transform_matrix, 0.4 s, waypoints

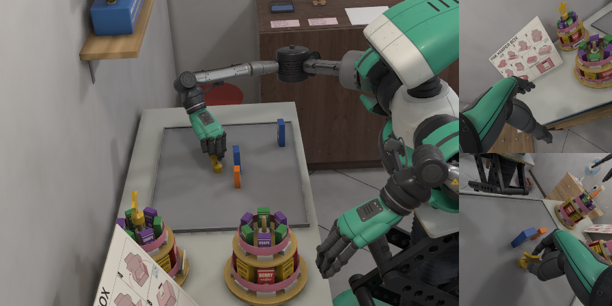R 532 -270 66, 0 0 -100, -48 88 0, 6, tips 15 32 124, 16 62 125, 6 44 74, -10 40 66, -21 39 59. L 351 382 260, 0 0 -100, -100 0 0, 96, tips 15 12 123, 21 -106 124, 4 -106 125, -13 -107 122, -28 -104 102. Base. Camera 632 1090 1009, -8 -82 -57, -99 14 -6
right matrix: -0.878 -0.478 0.002 0.532 -0.478 0.878 -0.001 -0.270 -0.001 -0.002 -1.000 0.066; gripper: 0.006; thumb: 0.015 0.032 0.124; index: 0.016 0.062 0.125; middle: 0.006 0.044 0.074; ring: -0.010 0.040 0.066; little: -0.021 0.039 0.059
left matrix: 0.000 -1.000 -0.004 0.351 -1.000 0.000 0.004 0.382 -0.004 0.004 -1.000 0.260; gripper: 0.096; thumb: 0.015 0.012 0.123; index: 0.021 -0.106 0.124; middle: 0.004 -0.106 0.125; ring: -0.013 -0.107 0.122; little: -0.028 -0.104 0.102
base: 0.000 0.000 0.000

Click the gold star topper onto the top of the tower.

right matrix: -0.876 -0.482 0.003 0.532 -0.482 0.876 -0.001 -0.270 -0.002 -0.002 -1.000 0.064; gripper: 0.004; thumb: 0.015 0.034 0.124; index: 0.016 0.059 0.126; middle: 0.006 0.043 0.074; little: -0.021 0.039 0.060
